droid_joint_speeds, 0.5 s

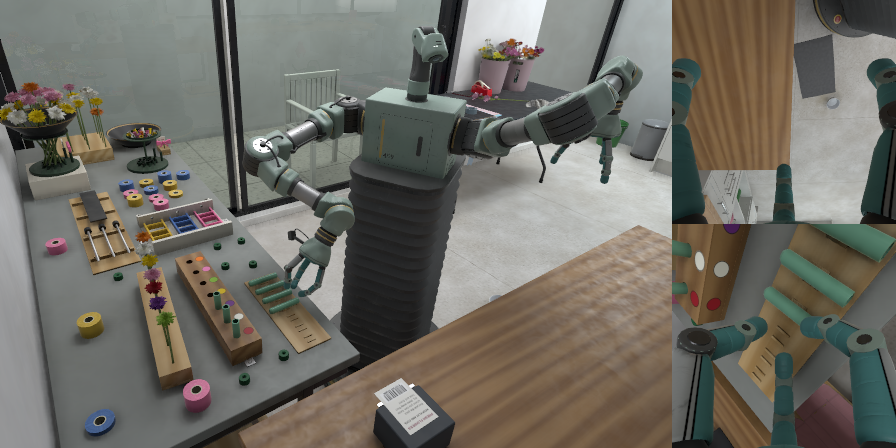R joints 84 22 -114 112 78 -110 -10, 525 -133 72, 54 -28 -79, -65 46 -60, 34, tips 0 -25 147, 22 13 147, -22 12 146. L joints 119 29 46 124 12 120 64, 48 505 405, 0 0 -100, 0 -100 0, 142, tips 0 82 147, 71 -41 147, -71 -41 147. Torso joints 396. Base. Camera 1363 370 858, -78 -36 -51, -44 90 4

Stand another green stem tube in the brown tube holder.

[-0.02, -0.03, -0.02, -0.04, 0.01, 0.00, -0.04, 0.76, 0.000, 0.000, 0.000, 0.000, 0.000, 0.000, 0.000, 0.000, 0.000, 0.00, 0.00, 0.00, 0.00, 0.00, 0.00, 0.00, 0.00, 0.000, 0.000, 0.000, 0.000, 0.000, 0.000, 0.000, 0.000, 0.000, 0.000, 0.000, 0.000, 0.000]
